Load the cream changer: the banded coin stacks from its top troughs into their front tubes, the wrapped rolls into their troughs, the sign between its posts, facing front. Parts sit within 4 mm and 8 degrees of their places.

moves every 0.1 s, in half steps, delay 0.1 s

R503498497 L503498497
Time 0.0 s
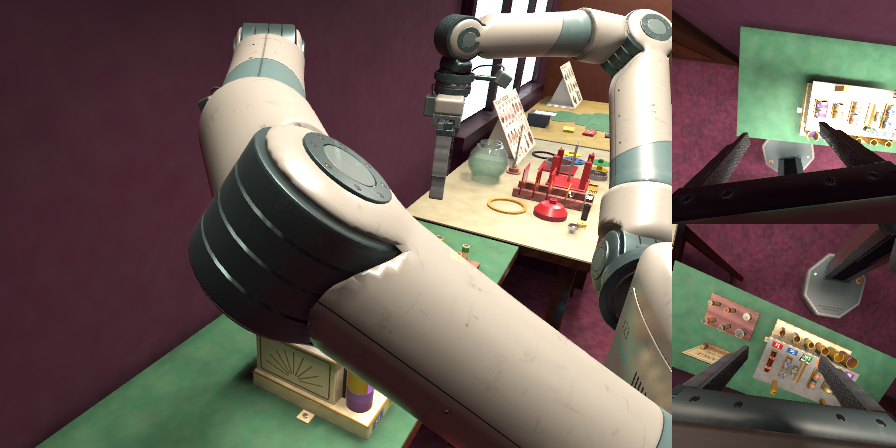C526 R552588477500600500473500404128e636521489 L481589397500600500527500596128e496535314

R503496497 L501496496
R503488497e496490501 L501488496e499492504
R500476498e496478501 L500478498e499482504
R500464498e494464501 L502464498e499468504
R501454496e494454501 L503454497e499458504
R503442497e496448501 L503442497e499450504
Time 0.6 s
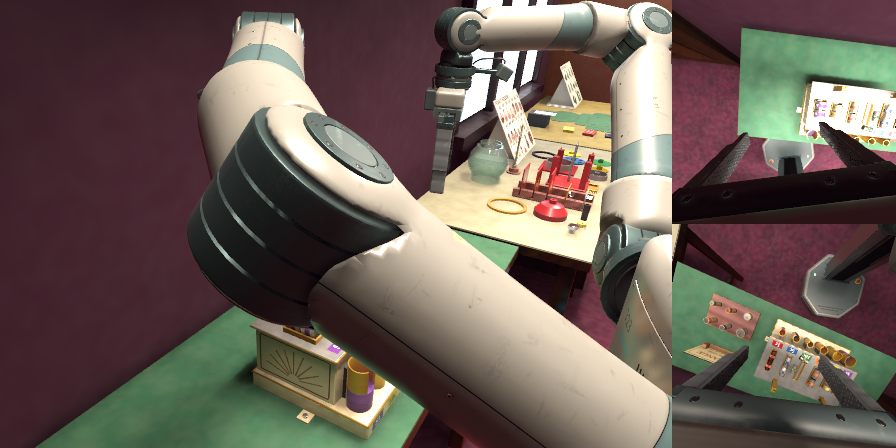C526 R552584477500600500473500404128e636518489 L481585397500600500527500596128e496532314

R503432497e496442499 L503432497e501444504
R503430497e496440499 L503432497e501442504
R503432497e494440499 L503434497e501442504
R501438496e494442499 L501438496e501444504
R500444498e494444501 L500442498e499448504
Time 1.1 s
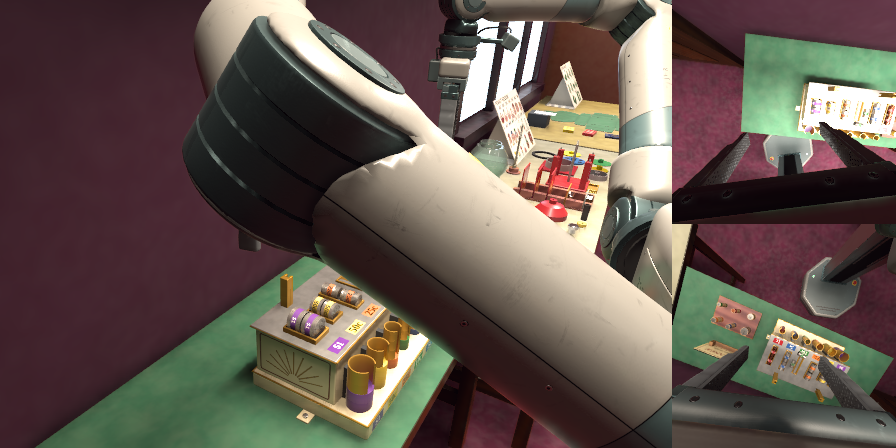C526 R552571477500600500473500404128e637507488 L481573397500600500527500596128e496521314

R500444498e496444501 L500444498e499448504
R502442498e496444501 L502442498e499448504
R503442497e496444501 L503444497e499448504
R503444497e496446501 L503446497e499448504
R503444497e496446501 L503444497e499448504
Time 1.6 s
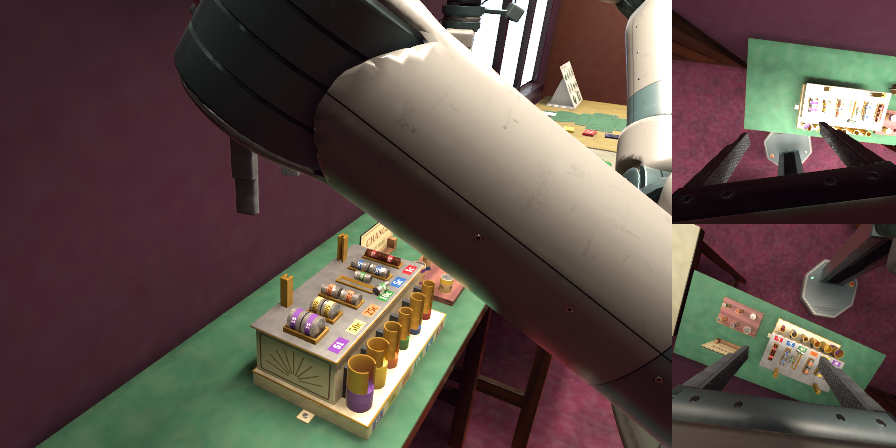C526 R552560477500600500473500404128e636496488 L481561397500600500527500596128e496509314

R501444496e496446501 L503444497e499448504
R501446496e495446503 L503446497e497450503
R501444496e493444503 L503444497e497448503
R503440497e496442501 L501440496e499446504
R503440497e496442501 L501440496e499444504
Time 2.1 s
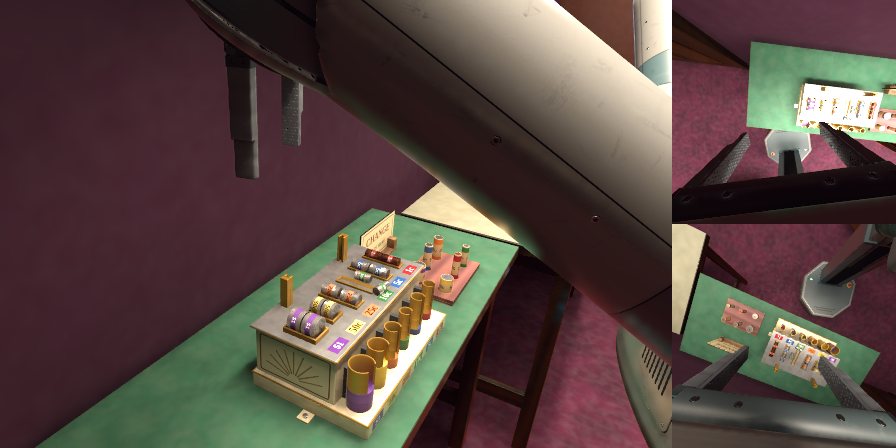C526 R552549477500600500473500404128e636485488 L481550397500600500527500596128e496498314

R503438497e496442501 L501440496e499444504
R503440497e494442501 L503440497e499444504
R503442497e494442501 L503442497e499446504
R500444498e494444501 L503442497e499446504
R501444496e494444501 L503444497e499448504
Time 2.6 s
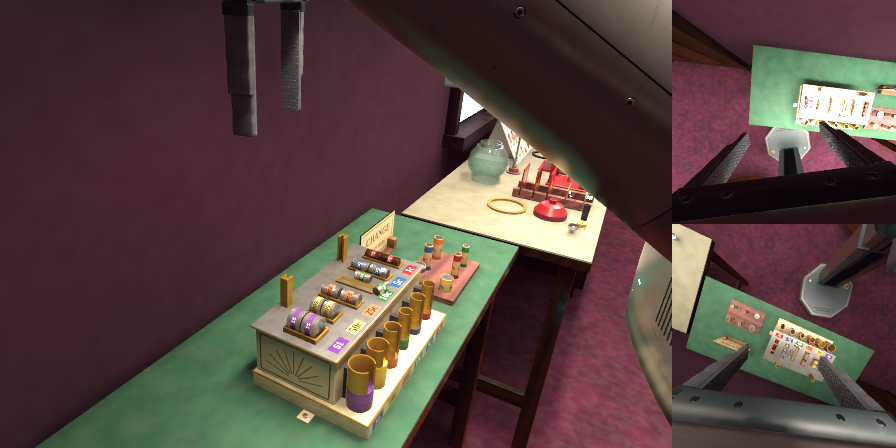C526 R552537477500600500473500404128e637473488 L481538397500600500527500596128e496487314

R501446496e493446503 L501446496e499450504
R503450497e495448503 L501452496e497452503
R503460497e495454505 L501462496e495458503
R503474497e495468505 L503474497e495472503
hold
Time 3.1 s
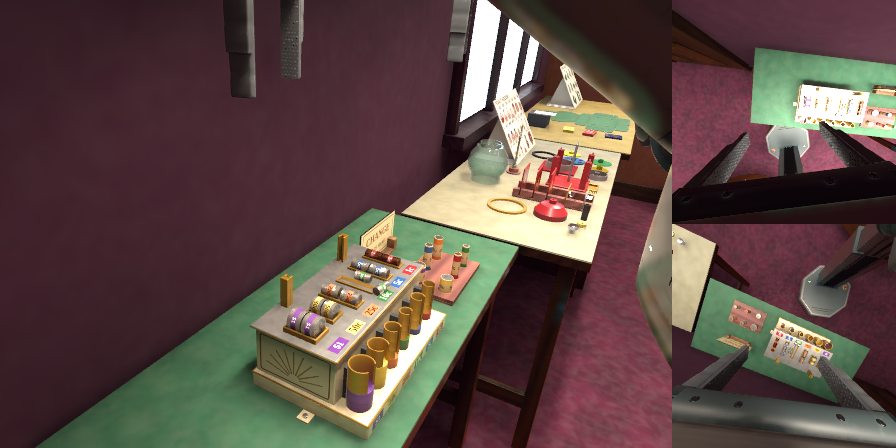C526 R552528477500600500473500404128e636462489 L481529397500600500527500596128e496476314

hold
hold
hold
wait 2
B497495499
B491486497
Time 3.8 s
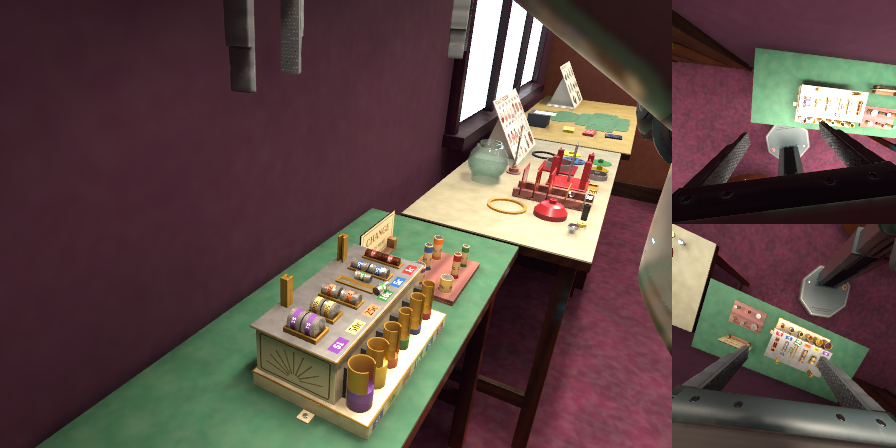C526 R552527477500600500473500404128e636460489 L481528397500600500527500596128e496474314

B483475495
R513498507 B476464493
B471456491
B467451490
B465449490
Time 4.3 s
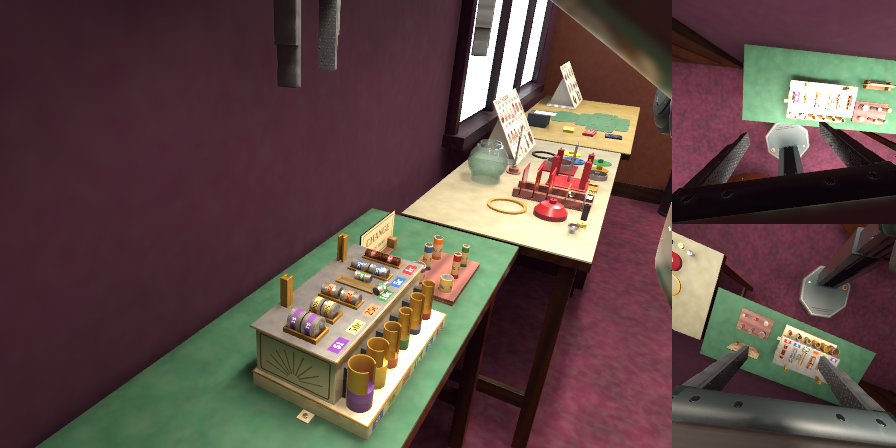C526 R568526489500600500471500404128e654461500 L495528411500600500529500596128e509474328

B466449490
B469453490
B473460491
B478468493
B485478496
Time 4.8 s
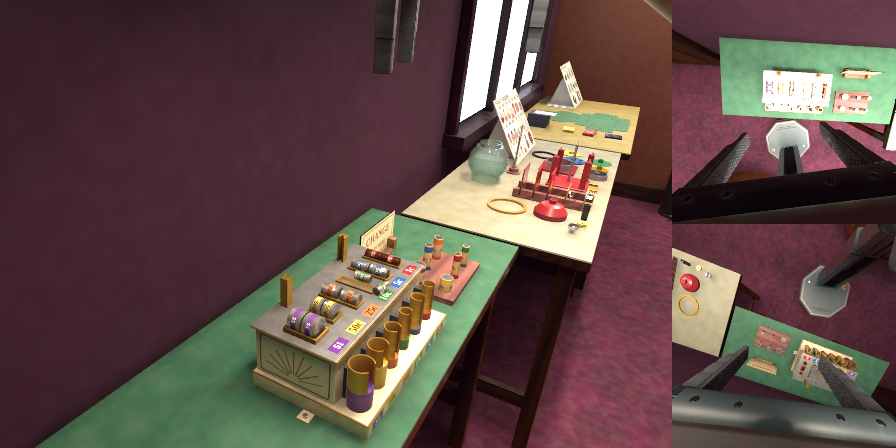C526 R598527512500600499468499405128e682460519 L523528437500600500533501595128e532474352

B493489498
hold
hold
hold
hold
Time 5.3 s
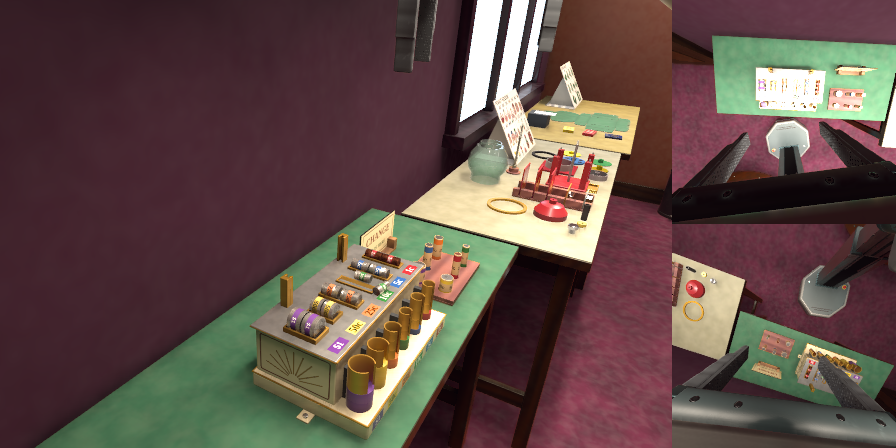C526 R604527516500600500467500406128e688459523 L528528441500600500533500594128e537474357

hold
hold
hold
hold
hold
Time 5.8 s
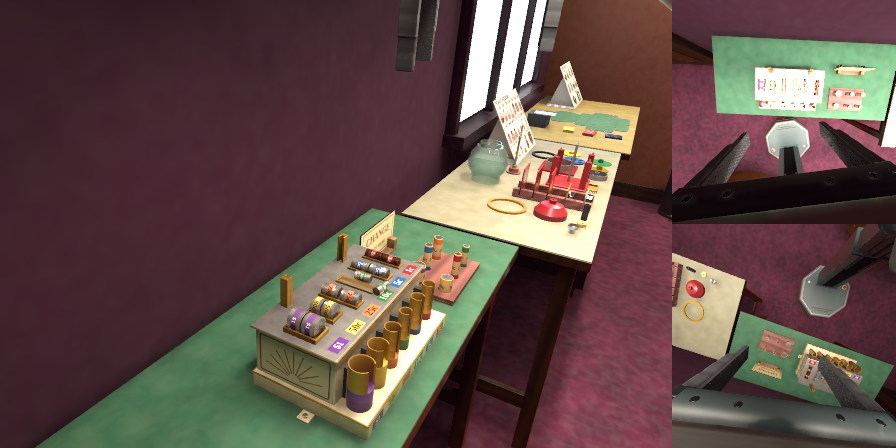C526 R605527517500600499467499406128e690460523 L529528442500600500534500594128e538474358

hold
hold
hold
L491498477
L473498453
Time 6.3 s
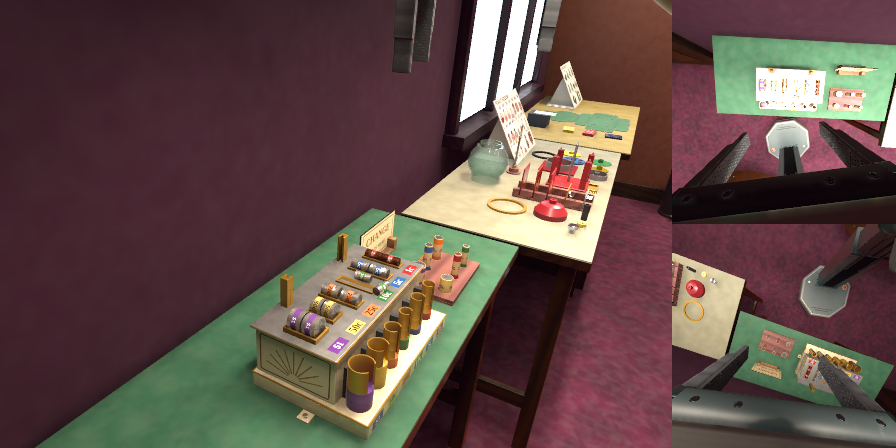C526 R604527516500600500467500406128e689460523 L528528441500600500533500594128e537474358

L456498431
L448500419
L445500414
L447498415e486510435
L449498417e489508436
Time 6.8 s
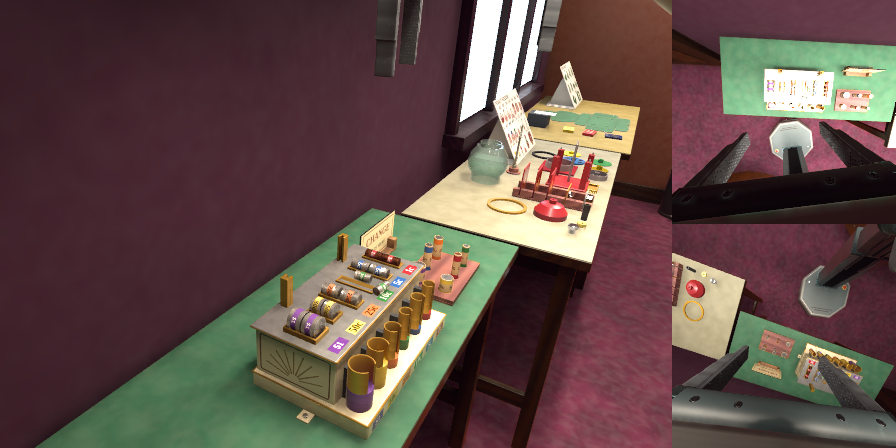C526 R604527516500600500467500406128e689460523 L520528430500600500533500594128e534476347

L450496419
L448498419
L447498417
L445500414
L445498414
